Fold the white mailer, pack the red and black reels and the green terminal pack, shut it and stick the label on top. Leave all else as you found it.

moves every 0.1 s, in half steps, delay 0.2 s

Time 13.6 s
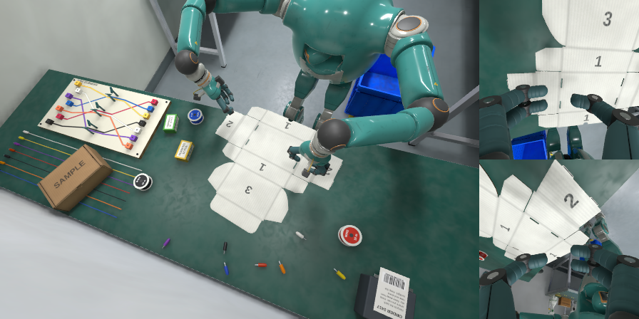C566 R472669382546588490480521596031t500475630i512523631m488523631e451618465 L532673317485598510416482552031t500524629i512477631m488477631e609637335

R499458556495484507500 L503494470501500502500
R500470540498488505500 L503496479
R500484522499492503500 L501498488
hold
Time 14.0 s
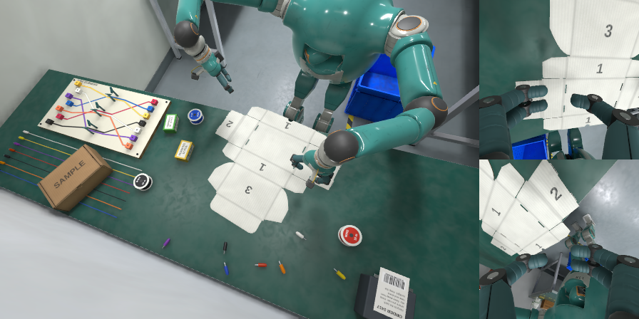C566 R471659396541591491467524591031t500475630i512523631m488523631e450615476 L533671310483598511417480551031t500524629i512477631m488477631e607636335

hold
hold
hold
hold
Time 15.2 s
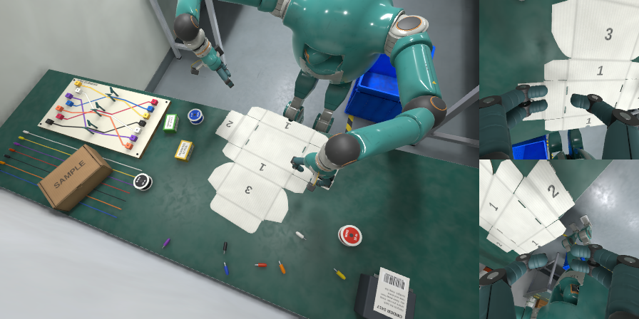C566 R471657397541591492464524590031t500475630i512523631m488523631e450615477 L533671309483598511417480551031t500524629i512477631m488477631e607636335

R491494504499502503500
R488492503499504503500
R487492504498504501500
R483490506496504502500e503490514
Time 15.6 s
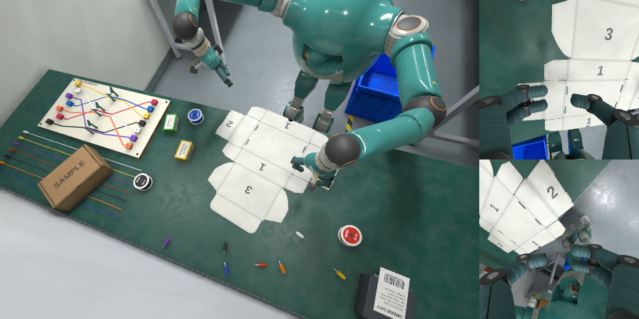C566 R470656398540591491465524591031t500475630i512523631m488523631e450615478 L533671309483598511417480551031t500524629i512477631m488477631e607636335

R480488510497506504500e504486518
R478486511497508504500e503490521
R477488511496508502500e503490521
R475486512496508500500e502492523
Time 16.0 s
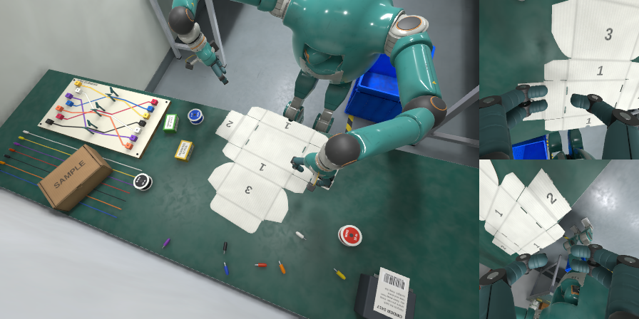C566 R466654399538592487469525592031t500475630i512523631m488523631e450613481 L533671309483598511417480551031t500524629i512477631m488477631e607636335

R473484513494508501500e502494523
R469484515495508503500e503494525
R469484518494510501500e502496528
R469484518493510499500e502496528
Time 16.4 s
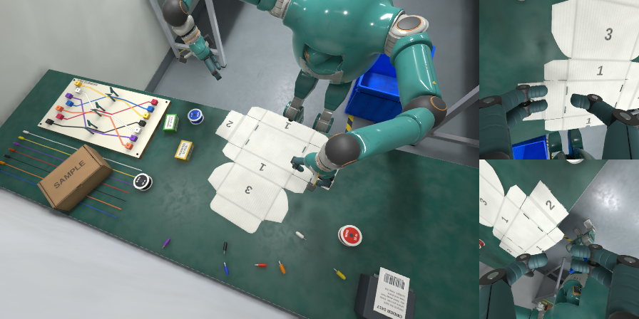C566 R460651402536591482474529592031t500475630i512523631m488523631e451611486 L533671309483598511417480551031t500524629i512477631m488477631e607636335

R469486519493510499500e501500529
R468486520492510497500e501502529
R468488520491510495500e501506529
R468488520491510495500e501508529
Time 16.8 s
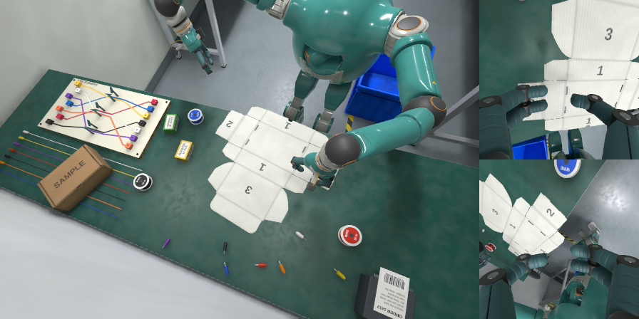C566 R453647406535590474481534592031t500475630i512523631m488523631e451611493 L533671309483598511417480551031t500524629i512477631m488477631e607636336

R469490519491512495500e498512528
R470494517490510494500e497516526
R470500517489508492500e496518524
R473500513488508490500e495522522
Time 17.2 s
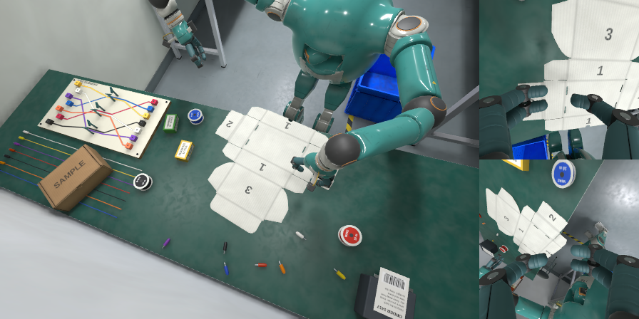C566 R446645410536587465490541591031t500475630i512523631m488523631e451614499 L533671309483598511417480551031t500524629i512477631m488477631e607636335

R476502510488508488500e494526519
R478506506489506487500
R483508502489504487500
R488512497489502487500e491530509
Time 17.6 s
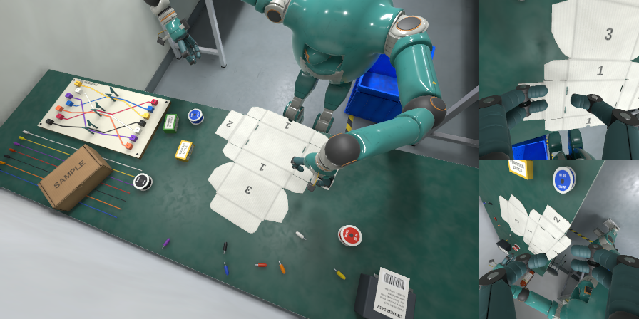C566 R440645413540580455499549587031t500475630i512523631m488523631e450619503 L533671309483598511417480551031t500524629i512477631m488477631e607636335

R490514494488502488500e487538504
R495512485487500486500e485538496
R497516481490498485500e485534487
R504514476491496486500e489528486
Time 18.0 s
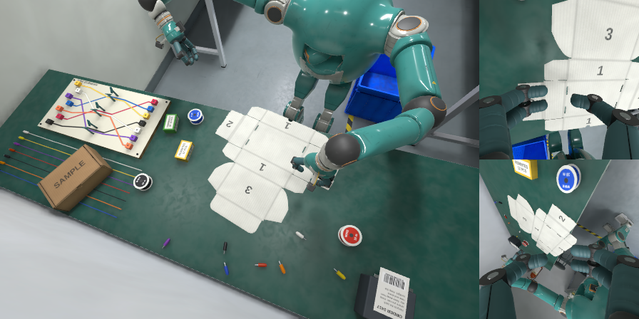C566 R438647412546572448505556582031t500475630i512523631m488523631e447626504 L533671309483598511417480551031t500524629i512477631m488477631e607636336

R508514471491496486500e489524483
R513512467491494486500e489524477
R516510463492492488500e489522472
R520508459493492490500e488518466
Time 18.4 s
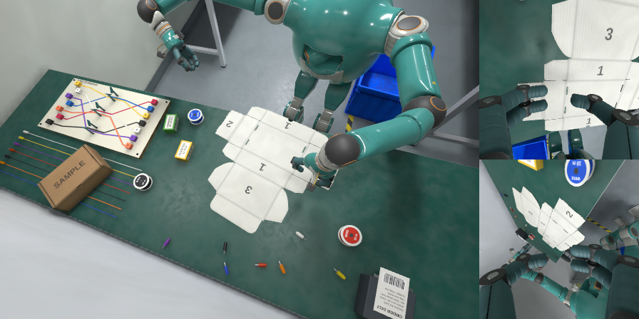C566 R439650406555563445510561579031t500475630i512523631m488523631e445632500 L533671309483598511417480551031t500524629i512477631m488477631e607636335

R524506457494490492500e488514461
R525508456495490494500e489512459
R526510454494488496500e491512460
R529516450496486500500e492510451 Le500500500
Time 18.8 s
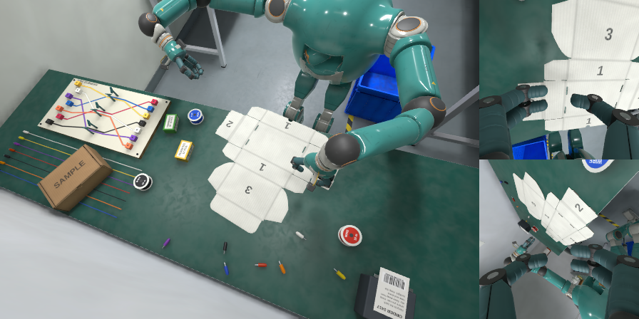C566 R444651398563556446508564576031t500475630i512523631m488523631e442635492 L533671309483598510417480551031t500524629i512477631m488477631e607636335

R530516448497484504500e492504444 Le500500500
R529524446500482509500e493504436
R531528445499480516500e498500432 Le500500500
R532532442500478522500e502498430
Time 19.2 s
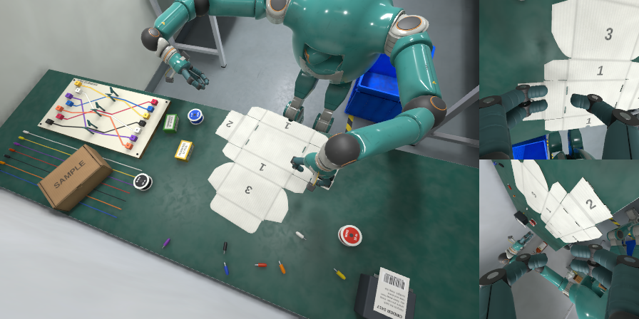C566 R450655387568555452499566575031t500475630i512523631m488523631e441637479 L533671309483598511417480551031t500524629i512477631m488477631e607636336

R532534442502476526500e506494426
R530530443502476528500e510488420
R529528446502474530500e514482424
R526524447502474532500e520478428
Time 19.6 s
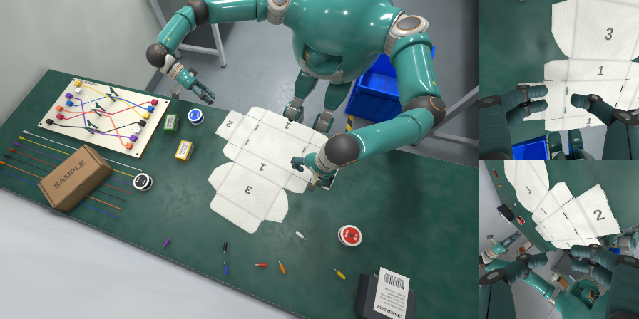C566 R456662375566566464476564573031t500475630i512523631m488523631e442636463 L533671309483598511417480551031t500524629i512477631m488477631e607636335

R523518451503476534500e523476433
R521512456501478535500e526476439
R516510461501480533500e526476443
R514502464502480530500e528470448
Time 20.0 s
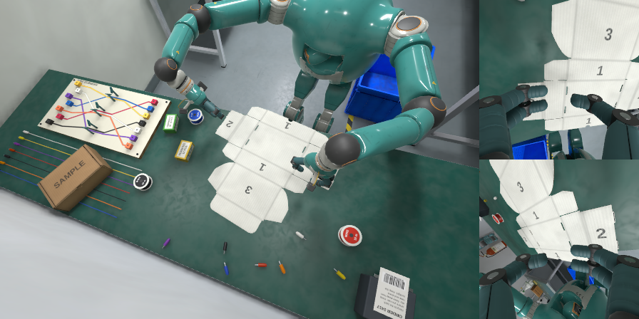C566 R462667364553581477448553567031t500475630i512523631m488523631e446631448 L533671309483598511417480551031t500524629i512477631m488477631e607636336

R511498468503482530500
R508494471502484528500
R506492477502486526500
R506492479500488522500e522476476
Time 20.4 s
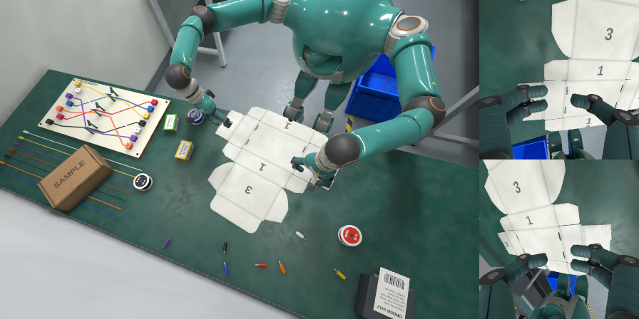C566 R464668356536592485429537559031t500475630i512523631m488523631e453626437 L533671309483598511417480551031t500524629i512477631m488477631e607636335

R503492483500492518500e519476480
R502492486501494515500
R502492490502494513500
R502496495500496509500
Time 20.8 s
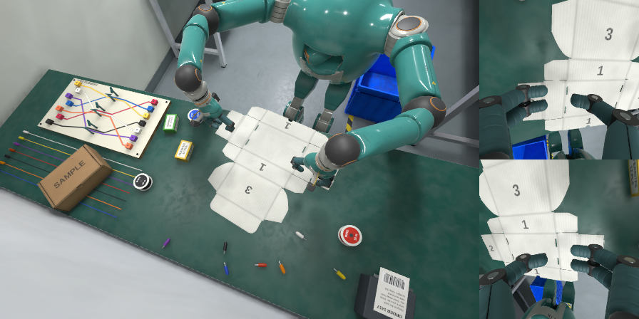C566 R465666352522597488419525554031t500475630i512523631m488523631e457621432 L533671309483598511417480551031t500524629i512477631m488477631e607636335

R501498497
hold
hold
R496526500 L502522499
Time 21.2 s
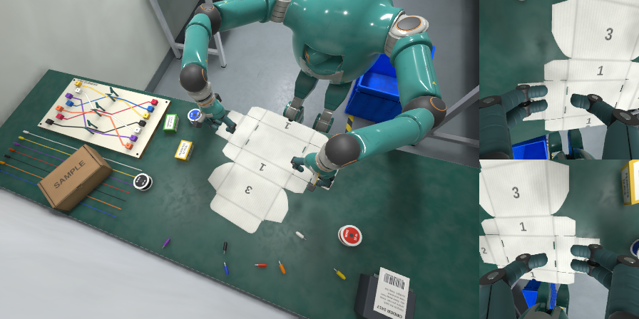C566 R465665351517598489417521552031t500475630i512523631m488523631e458620431 L533671309483598511417480551031t500524629i512477631m488477631e607636335

R491554500 L505548496
R487582500 L505570493
R486596498 L505582493
R488604499 L506588495
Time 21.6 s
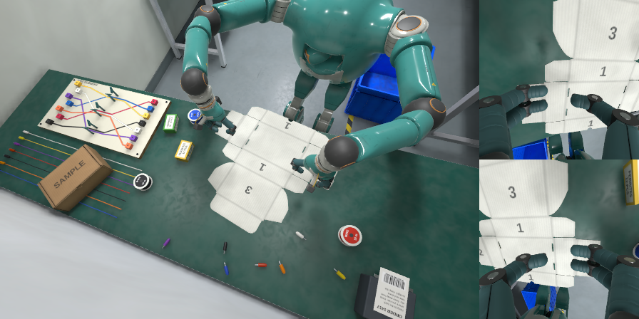C566 R464673351517598489417521552031t500475630i512523631m488523631e456625432 L534678308483598511417480551031t500524629i512477631m488477631e609640335

R491602500499498498500e493540499 L505586496500502500500
R494582501e496532495 L504570498
R497558499500500500500 L500552500
R500538500 L500534500
